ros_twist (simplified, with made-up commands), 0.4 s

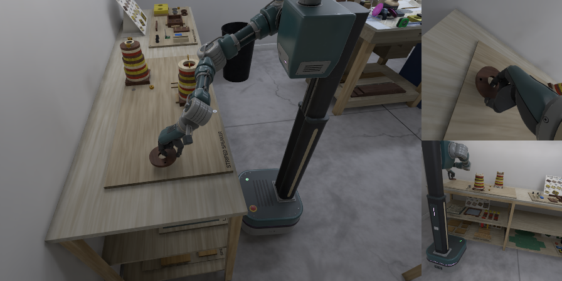R 535 239 937, 1 0 -100, 99 -15 1, 14, tips 14 26 124, 16 67 125, 6 43 68, -10 40 61, -21 40 55. Base. Camera 416 816 1584, -3 -70 -71, -100 6 -1

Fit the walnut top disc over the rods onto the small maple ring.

twist: {linear: {x: -0.048, y: -0.195, z: 0.195}, angular: {x: 0.02, y: -0.01, z: -0.07}}
gripper: {position: 0.000}
thumb: {thumb_x: -0.003, thumb_y: -0.039, thumb_z: 0.021}
index: {index_x: -0.006, index_y: 0.040, index_z: 0.024}
middle: {middle_x: 0.000, middle_y: 0.000, middle_z: -0.012}
ring: {ring_x: 0.001, ring_y: 0.002, ring_z: -0.010}
little: {little_x: -0.002, little_y: 0.001, little_z: -0.006}
cmd_vel: {linear: {x: 0.000, y: 0.000}, angular: {z: 0.000}}
